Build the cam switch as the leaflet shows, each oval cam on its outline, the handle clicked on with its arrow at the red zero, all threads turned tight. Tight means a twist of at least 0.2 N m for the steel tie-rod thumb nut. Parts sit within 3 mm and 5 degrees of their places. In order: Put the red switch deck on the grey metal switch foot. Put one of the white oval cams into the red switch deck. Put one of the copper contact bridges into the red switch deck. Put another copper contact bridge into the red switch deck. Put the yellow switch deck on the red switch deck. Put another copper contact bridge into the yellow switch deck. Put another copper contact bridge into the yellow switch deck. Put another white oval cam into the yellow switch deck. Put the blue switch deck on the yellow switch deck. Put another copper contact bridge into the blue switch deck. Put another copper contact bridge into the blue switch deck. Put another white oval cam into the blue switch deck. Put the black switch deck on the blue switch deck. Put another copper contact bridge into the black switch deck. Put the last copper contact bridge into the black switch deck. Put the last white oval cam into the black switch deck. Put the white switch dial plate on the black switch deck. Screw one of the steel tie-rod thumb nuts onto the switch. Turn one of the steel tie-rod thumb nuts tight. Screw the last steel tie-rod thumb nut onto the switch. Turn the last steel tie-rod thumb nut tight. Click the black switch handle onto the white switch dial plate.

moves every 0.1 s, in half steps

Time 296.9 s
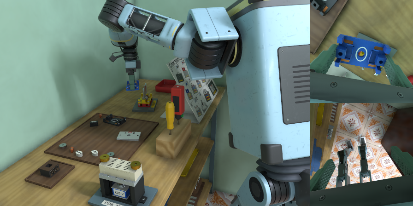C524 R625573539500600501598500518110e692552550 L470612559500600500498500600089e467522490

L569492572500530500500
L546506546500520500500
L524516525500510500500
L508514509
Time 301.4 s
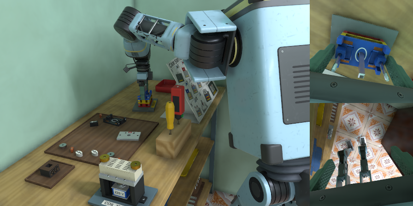C524 R625573539500600501598500518110e692552550 L481631570499600500513500599099e476533506

L502480499
L500462500
L500446500
L500436500
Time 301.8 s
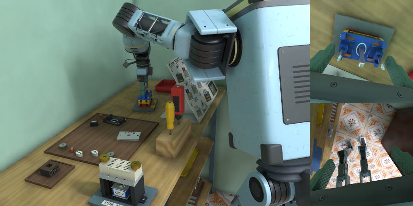C524 R625573539500600501598500518110e692553550 L481623570499600501513500599099e475529504

L502436499
L494444492500500500497
L484454477500498500500
L469472451500494500493
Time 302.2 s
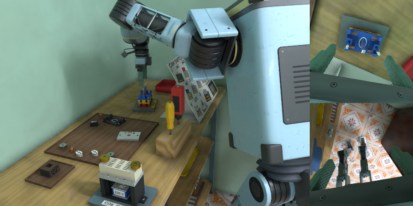C524 R625573539500600501598500518110e692553550 L480611568499600501513499599096e473522499

L452494426500492500500
L438512407498492501492
L434522397497490499500
L434524397499490498492
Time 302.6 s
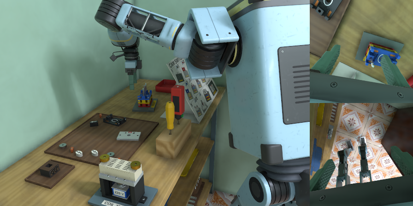C524 R625573539500600501598500518110e692553550 L468612549499600500506500600080e463522481

L432524394500490500500
L433522396498490501492
L434522397498490501500
L441522407498490501492
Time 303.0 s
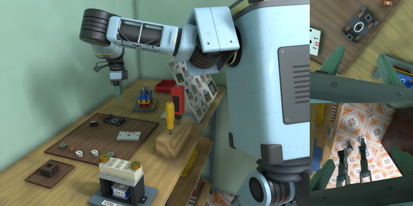C524 R625573539500600501598500518110e692553550 L454617527500600501499499600064e454532455

L454520427500492500500
L462516441500494500500e504636417
L465514446497494499500e516616438
L457514430497494502492e525596441
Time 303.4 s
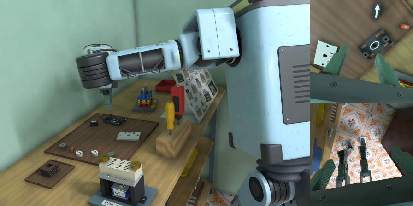C524 R625573539500600501598500518110e693552550 L446620513500600501494499600056e455558437

L444520412498492501500e536592432
L433522396498490501492e540572428
L431526390498488501500e539552434
L433526393498488501493e535534442
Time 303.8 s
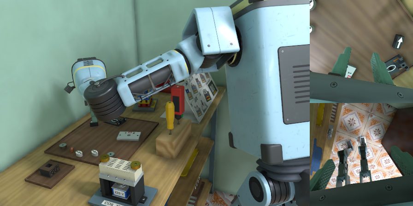C524 R625573539500600501598500518110e692553550 L433625493500600501487499599040e463575422

L433522396500490500500
L439526404500492500494
L446534415498492501500
L461534440498494501500
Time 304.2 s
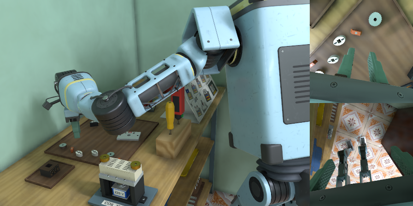C524 R625573539500600501598500518110e692552550 L420632472500600501480499598027e469580413

L480532470
L490524490
hold
hold
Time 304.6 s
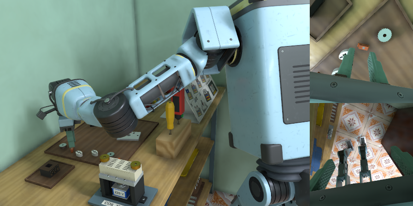C524 R625573539500600501598500518110e692552550 L417637468500600500479500598027e470581412

hold
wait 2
L501500502
hold
L501500502
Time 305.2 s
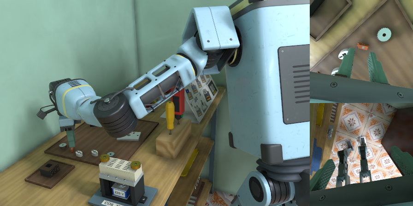C524 R625573539500600501598500518110e692552550 L417636468500600500479500598027e470581412

hold
hold
L500508500500500500497
L498516501
L498522501500502500500
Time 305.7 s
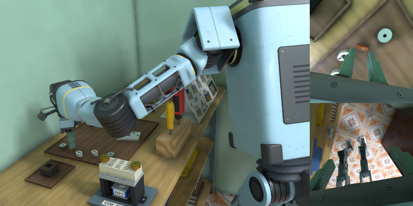C524 R625573539500600501598500518110e692552550 L417639468500600500480500598024e470581412

L499524503
L500522500
L500518500
L500510500
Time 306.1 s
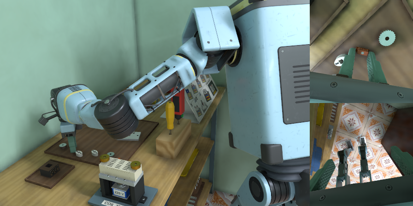C524 R625573539500600501598500518110e692552550 L417643468500600500480500598024e471582413

hold
hold
L500500500500500500492
hold
hold
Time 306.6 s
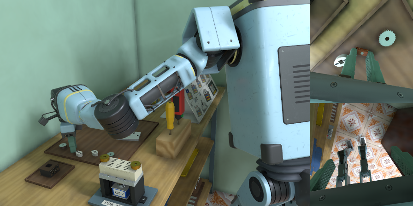C524 R625573539500600501598500518110e692552550 L417643468500600500480500598019e471582413

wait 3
L500486500
L501470502
L505454507500504500500
L510446515500508500500
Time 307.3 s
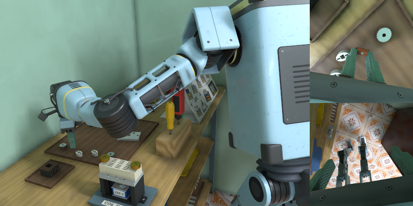C524 R625573539500600501598500518110e692552550 L417637469500600500481500598019e470581413

L527448542500522500500
L543458573500536500500e476474521
L555468593499548498500
L563476602499554498500
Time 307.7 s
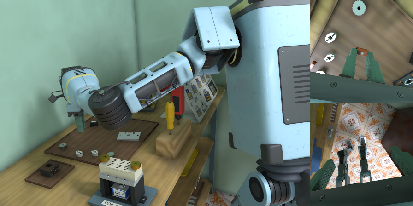C524 R625573539500600501598500518110e692553550 L426628483500600500506500600019e465576417

L566478605500554500500
L567478607500554500500
L563478605500554500500
L560478602502552499500
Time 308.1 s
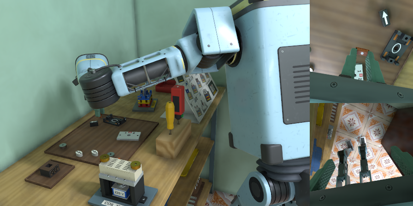C524 R625573539500600501598500518110e692552550 L440623505499600499545501589019e457564431

L555480593502548499500
Re502500499 L551480588502544499500e484358603
L551482588502544499500
L562484601502550499500
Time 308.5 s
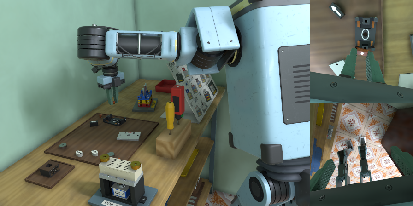C524 R625573539500600501598500518110e692552550 L452619524500600499573501568019e454537453

L565478608502552499500
L569476610502554499500
L569478608502556499500
L569478608500556500500
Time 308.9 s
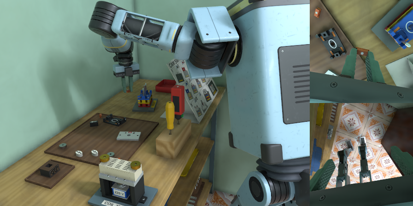C524 R625573539500600501598500518110e692552550 L466615547500600500594500534019e461525479

L566480605500554500500
L563484602502554499500
L557492590502548499500
L542510564500534500500
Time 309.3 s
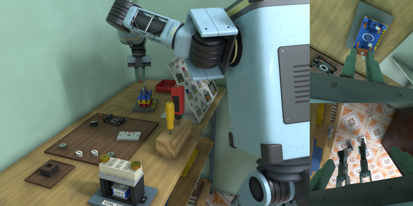C524 R625573539500600501598500518110e692552550 L479611569500600500600500496019e472525499

L523532537500520500500
L510552518
L501558504
L497548499
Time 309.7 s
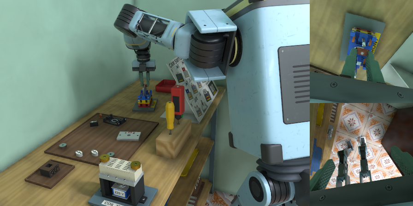C524 R625573539500600501598500518110e692552550 L482621574500600499599500487019e476531506

L497534499
L500516500
hold
hold
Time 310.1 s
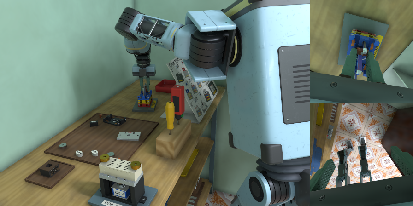C524 R625573539500600501598500518110e692552550 L482625574500600500599500487019e477534507

hold
L500500500
L500502500
L500506500
L501508502
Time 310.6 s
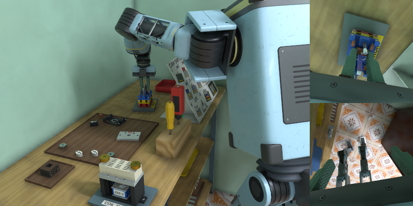C524 R625573539500600501598500518110e692552550 L482626574500600500599500487019e477534507

L499510503501500502500
L499510503
L501508502
L501506502
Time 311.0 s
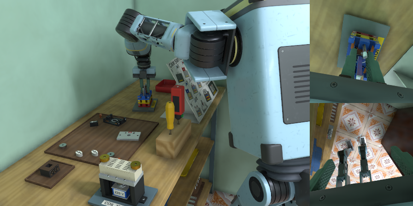C524 R625573539500600501598500518110e692552550 L482628575499600500599501487019e477535508

L500506500
L500506500
L500506500
L500504500
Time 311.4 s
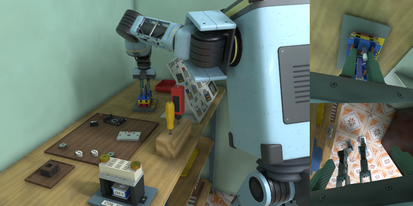C524 R625573539500600501598500518110e692552550 L482629574499600500599501487019e477536508

L500502500
hold
hold
L500500500500500500504
hold
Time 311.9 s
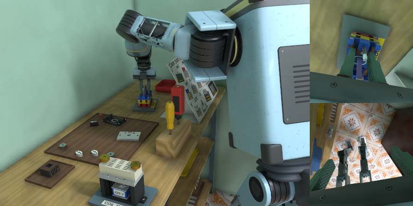C524 R625573539500600501598500518110e692552550 L482629574499600500599501487023e477536508

hold
L500490500
L500474500
L500456500
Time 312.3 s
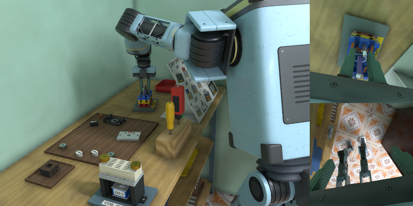C524 R625573539500600501598500518110e692552550 L482626575499600500599501487023e477535507

L500442500
L499434498
L496434498500498500500
L480454492499484498500
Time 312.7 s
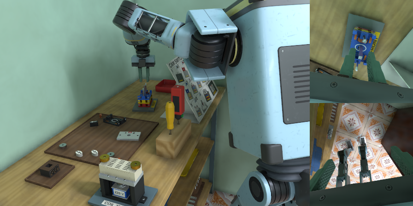C524 R625573539500600501598500518110e692552550 L482612574499600501599501489023e476528504

L460476484499464498500
L437500476500446500500
L423516473500436500500
L415528469500428500500
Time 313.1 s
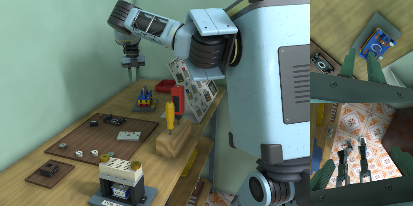C524 R625573539500600501598500518110e692552550 L467613569500600500595500531023e472527499

L415534469500428500503
L417534468500428500500
L417534465500428500500
L419532461500428500500
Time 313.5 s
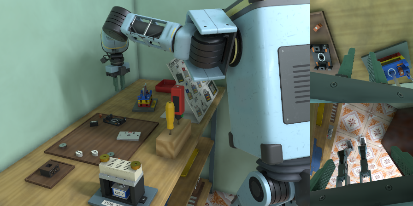C524 R625573539500600501598500518110e692552550 L449620561500600500565500576026e468532495

L423532456500428500500
L429532450500428500500
L431534443501428502500
L440538437501432502500
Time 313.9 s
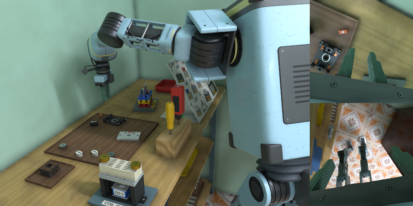C524 R625573539500600501598500518110e692552550 L434627550500600500517500599026e464536489

L449544433500436500500
L466542451502454499500
L483538475500478500500
L495524493500494500500
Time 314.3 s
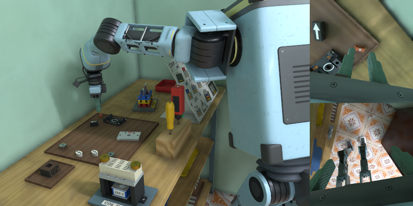C524 R625573539500600501598500518110e692552550 L428636541500600500489500599026e461540484

hold
hold
hold
L499506498500498500500
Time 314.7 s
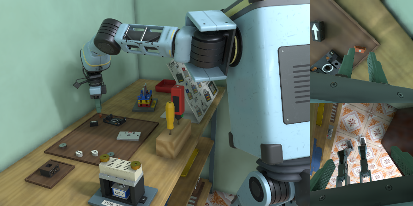C524 R625573539500600501598500518110e692552550 L428637541500600500489500599026e461541484

L498514497
L498522497500498500500
L498524497
L498522497
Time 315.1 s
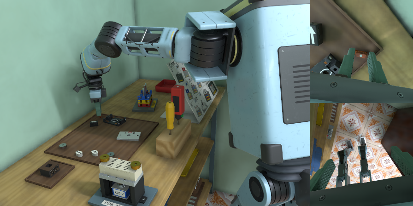C524 R625573539500600501598500518110e692552550 L427641540500600500487500599026e461543485

L499516498
L500508500
hold
hold
L500500500500500500490
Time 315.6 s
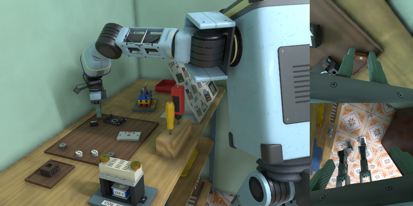C524 R625573539500600501598500518110e692552550 L427643540500600500487500599026e461545486

hold
hold
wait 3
L500486500
L501468502
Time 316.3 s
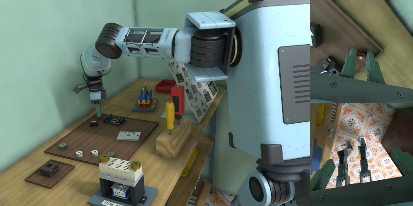C524 R625573539500600501598500518110e692552550 L427642540500600500487500599019e461544485

L506450508500506500500
L514438517498518501500
L532442539498540501500
L550452558500560500500
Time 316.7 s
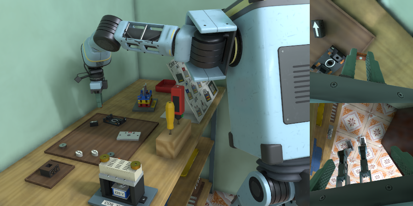C524 R625573539500600501598500518110e692552550 L431630544500600500503500600019e461537485

L564462561499570498500
L568468553499574498500
L572470540500574500500
L575470531500572500500
